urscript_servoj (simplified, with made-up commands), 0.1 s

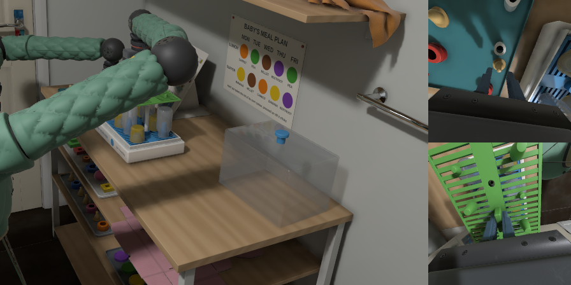R joints 116 -2 -93 91 -65 85 -13, 588 325 219, 0 0 -100, -97 -25 0, 12. L joints -34 87 42 126 92 -98 47, 528 543 67, 0 0 -100, 22 -98 0, 32. Torso joints 475. Camera 256 -1306 798, 33 85 -42, 94 -31 10
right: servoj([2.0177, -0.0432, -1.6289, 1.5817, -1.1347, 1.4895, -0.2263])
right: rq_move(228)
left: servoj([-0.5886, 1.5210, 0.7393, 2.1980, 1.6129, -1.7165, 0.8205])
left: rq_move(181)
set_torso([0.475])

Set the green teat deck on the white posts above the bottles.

right: servoj([2.0161, -0.0418, -1.6301, 1.5843, -1.1363, 1.4877, -0.2256])
right: rq_move(255)
